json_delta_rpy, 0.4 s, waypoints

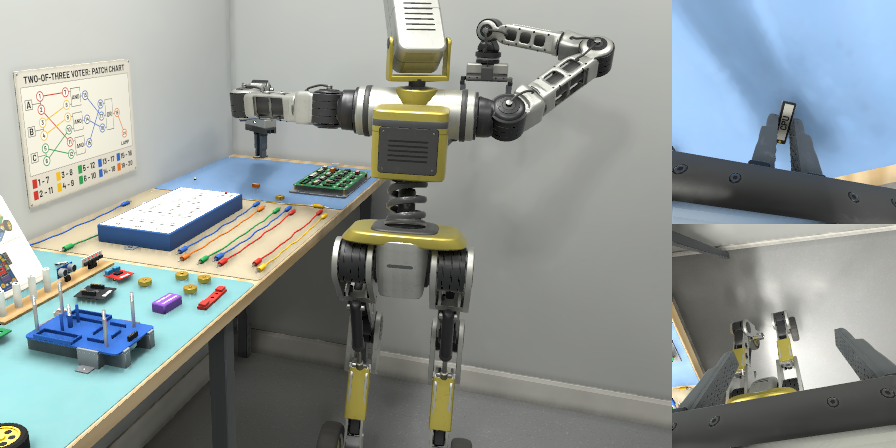R 310 -171 266, 0 -1 -100, 0 -100 1, 110. L 472 533 58, 0 0 -100, 61 79 0, 15. Base. Camera -1693 -133 536, 94 18 -30, 19 -98 2

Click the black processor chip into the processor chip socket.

{"right": {"position": {"x": -0.2, "y": -0.1, "z": 0.1}}, "left": {"position": {"x": -56.3, "y": -57.8, "z": 14.9}, "rotation": {"roll": 0.0, "pitch": -0.2, "yaw": -44.9}, "grip": 0.00}}
